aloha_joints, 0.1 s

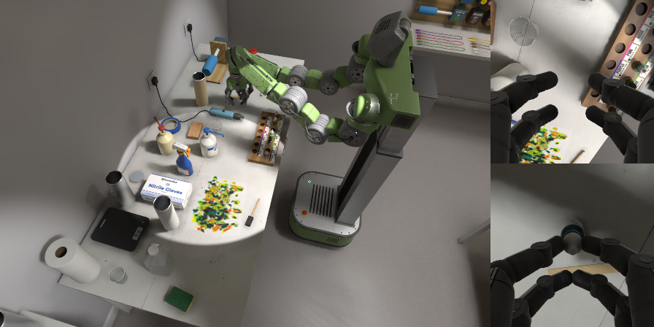R joints 8 42 28 33 133 131 107, 663 -276 61, -1 2 -100, 95 30 -1, 12, tips 18 -13 147, 18 15 146, -18 6 144, -18 -7 144. L joints -18 57 55 5 70 -159 110, 627 20 281, -1 -1 -100, -93 -37 1, 28, tips 18 22 147, 18 -22 147, -18 -22 146, -18 22 146. Torso joints 600. Base. Camera 319 1092 1328, 14 -56 -82, -97 -25 1
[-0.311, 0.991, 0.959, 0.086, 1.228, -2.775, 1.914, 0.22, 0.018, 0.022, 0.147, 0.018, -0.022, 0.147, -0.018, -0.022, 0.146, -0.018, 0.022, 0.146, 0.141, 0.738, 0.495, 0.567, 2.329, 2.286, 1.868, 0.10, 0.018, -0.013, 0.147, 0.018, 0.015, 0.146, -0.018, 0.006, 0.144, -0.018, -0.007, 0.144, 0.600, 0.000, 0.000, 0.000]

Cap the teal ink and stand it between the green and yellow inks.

[-0.311, 0.993, 0.957, 0.086, 1.227, -2.775, 1.914, 0.22, 0.018, 0.022, 0.147, 0.018, -0.021, 0.147, -0.018, -0.021, 0.146, -0.018, 0.022, 0.146, 0.140, 0.737, 0.501, 0.565, 2.320, 2.294, 1.864, 0.00, 0.018, -0.005, 0.144, 0.017, 0.003, 0.142, -0.018, 0.005, 0.143, -0.018, -0.006, 0.143, 0.600, 0.000, 0.000, 0.000]
